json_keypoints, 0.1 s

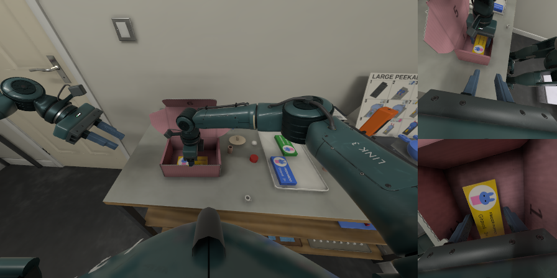R 470 63 23, 0 0 -100, 100 -1 0, 70. L 423 285 187, 0 -70 -71, -100 0 0, 34. Base. Head 0 43. Camera 112 0 484, 73 0 -68, 0 -100 0
{"right": {"points": [470.3, 63.2, 142.5, 425.2, 63.8, 22.6, 514.9, 63.1, 22.4]}, "left": {"points": [423.6, 369.2, 272.9, 396.2, 285.0, 187.5, 450.0, 284.8, 187.4]}, "base": [0.0, 0.0, 0.000], "head": [-0.001, 0.751]}

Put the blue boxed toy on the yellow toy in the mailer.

{"right": {"points": [469.8, 63.3, 153.4, 424.7, 63.8, 33.5, 514.3, 63.1, 33.3]}, "head": [0.002, 0.751]}
